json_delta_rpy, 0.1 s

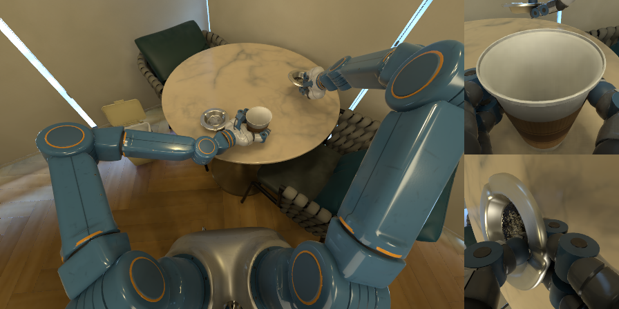R 658 -344 838, 68 7 -73, -73 -8 -68, 0, tips 0 -15 114, 16 2 116, -17 1 116. L 493 -120 823, 57 -80 -18, -81 -58 0, 70, tips 0 48 116, 15 -46 117, -15 -43 118. Camera 50 -5 1330, 54 -4 -84, -7 -100 0

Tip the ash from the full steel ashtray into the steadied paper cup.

{"left": {"grip": 0.48}}
